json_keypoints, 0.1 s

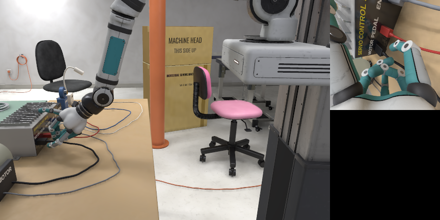R 757 -50 54, 76 11 -64, -60 51 -62, 97, tips 0 -119 127, 29 -9 147, -13 -17 93, -18 24 147, 12 4 124. Camera 310 774 452, 5 -95 -32, -100 -5 1
{"arm": {"points": [665.4, -63.3, 131.2, 791.6, -80.0, 90.7, 721.6, -20.2, 17.9], "thumb": [0.0, -118.8, 126.9], "index": [29.2, -9.5, 146.6], "middle": [-12.7, -16.7, 93.3], "ring": [-17.9, 24.4, 146.9], "little": [12.2, 4.1, 123.7]}}

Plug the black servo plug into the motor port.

{"arm": {"points": [660.3, -64.0, 147.1, 786.6, -80.8, 106.5, 716.3, -20.8, 33.6], "thumb": [0.0, -119.7, 126.7], "index": [29.5, -9.7, 146.6], "middle": [-12.7, -16.6, 93.5], "ring": [-18.3, 24.7, 147.1], "little": [13.0, 3.9, 122.9]}}
